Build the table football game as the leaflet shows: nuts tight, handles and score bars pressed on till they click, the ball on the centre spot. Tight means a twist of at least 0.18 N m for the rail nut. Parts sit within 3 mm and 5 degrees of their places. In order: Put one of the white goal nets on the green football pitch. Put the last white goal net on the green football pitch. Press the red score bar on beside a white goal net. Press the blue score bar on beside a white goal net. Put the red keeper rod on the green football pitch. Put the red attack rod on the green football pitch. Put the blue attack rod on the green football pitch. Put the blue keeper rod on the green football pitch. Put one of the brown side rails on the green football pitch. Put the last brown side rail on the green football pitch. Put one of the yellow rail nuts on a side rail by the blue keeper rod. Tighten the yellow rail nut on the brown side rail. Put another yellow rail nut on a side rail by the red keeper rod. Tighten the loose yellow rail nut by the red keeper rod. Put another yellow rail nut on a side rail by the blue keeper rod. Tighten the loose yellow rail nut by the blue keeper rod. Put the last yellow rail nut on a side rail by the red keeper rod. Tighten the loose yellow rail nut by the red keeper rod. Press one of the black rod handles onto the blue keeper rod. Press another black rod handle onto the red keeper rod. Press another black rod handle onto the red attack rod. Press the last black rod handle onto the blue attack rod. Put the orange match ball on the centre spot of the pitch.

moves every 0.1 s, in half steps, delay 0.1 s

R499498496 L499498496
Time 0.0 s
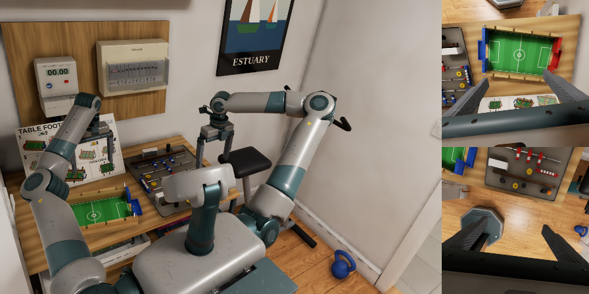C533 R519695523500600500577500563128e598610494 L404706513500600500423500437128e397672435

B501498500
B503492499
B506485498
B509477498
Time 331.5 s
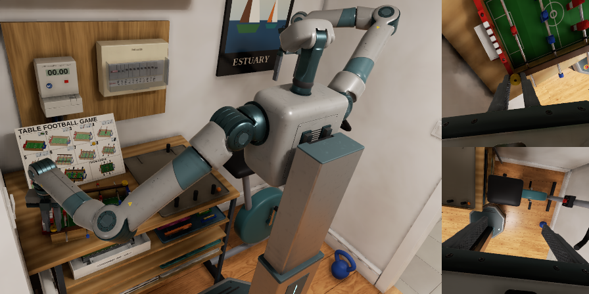C533 R599636632500600500582500557128e675551597 L381749468500600500599500516024e451684421

hold
hold
L502500500502546500500
L502500500502592500500
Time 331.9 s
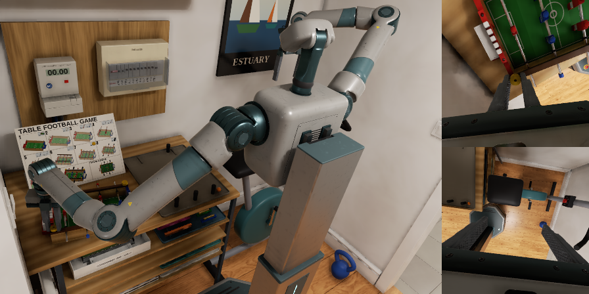C533 R599636632500600500582500557128e675552597 L381749468500600500599500516024e451684421

L502500500500626502500
L502500500500638502500
L502500500500642502500
L502500500500644500500
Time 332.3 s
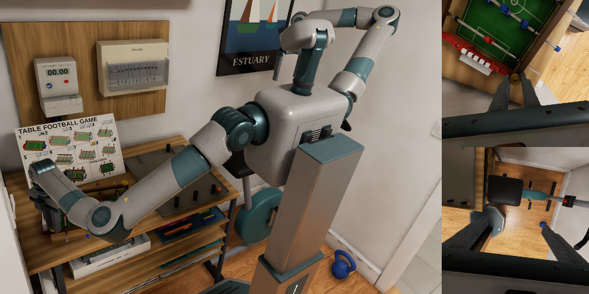C533 R599636632500600500582500557128e675552597 L381749468500600500587500450024e449678417

L502500500500644500500
L500500500500644502500
L500500500500644502500
L500500500500644502500
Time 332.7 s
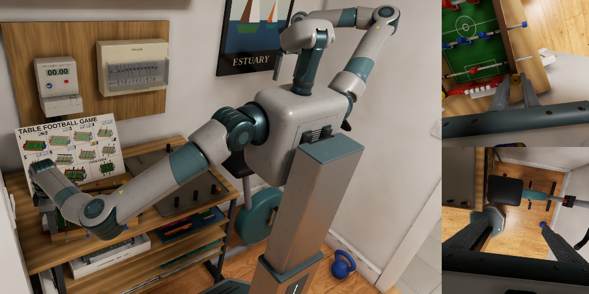C533 R599636632500600500582500557128e675552597 L381749468500600500523500403024e445671414

L500500500500644500500
L500500502500644500500
L500500502500644500500
L500500502502644502500
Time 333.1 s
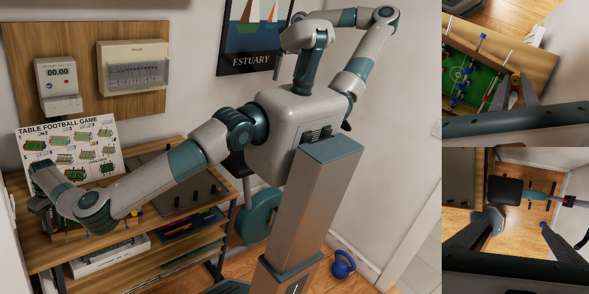C533 R599636632500600500582500557128e675552597 L381749468500600500453500411024e442664412

L500500502502644502500
L502500502502644500500
L502500502502644500500
L502500502502644500500
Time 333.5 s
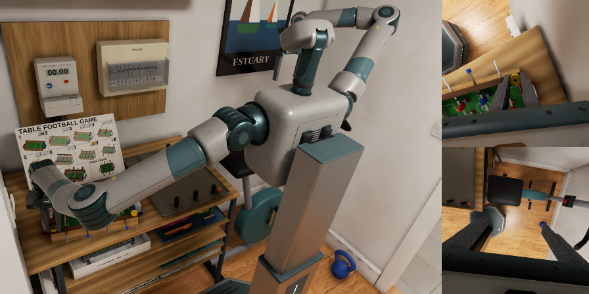C533 R599636632500600500582500557128e675551597 L381749468500600500401500483023e440659411

L503500504502644500500
L503500504500644500500
L503500504500644500500
L502500502500644500500
